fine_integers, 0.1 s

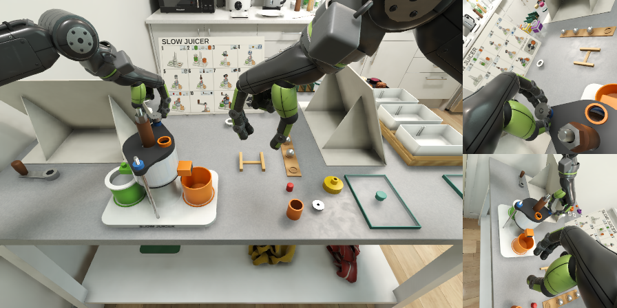R 386 -44 1129, 0 0 -100, 58 82 0, 35, tips 15 22 125, 24 72 126, 7 72 125, -10 40 66, -22 39 60. L 580 184 1042, 1 1 -100, -81 59 0, 23, tips 14 -28 124, 24 -66 126, 6 -66 125, -10 -42 58, -22 -41 52. Base. Head 0 41. Camera 108 0 1336, 75 0 -66, 0 -100 0
38582,-4391,112902,9462,29905,10,3462,1493,2200,12470,2367,7164,12555,678,7160,12503,-1003,4040,6602,-2156,3914,5955,58047,18447,104231,-14138,27956,74,2281,1450,-2816,12419,2420,-6594,12563,649,-6601,12541,-969,-4239,5788,-2162,-4140,5236,0,0,0,-2,7217

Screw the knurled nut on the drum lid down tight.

38596,-4363,112862,9465,29905,-6,3509,1498,2208,12471,2367,7203,12570,675,7122,12517,-1008,4056,6594,-2129,3963,5908,57972,18595,104097,-8180,30367,-20,793,1507,-3288,12312,2315,-6015,12402,653,-6146,12408,-980,-4178,5819,-2133,-4142,5227,-3,16,0,-15,7227
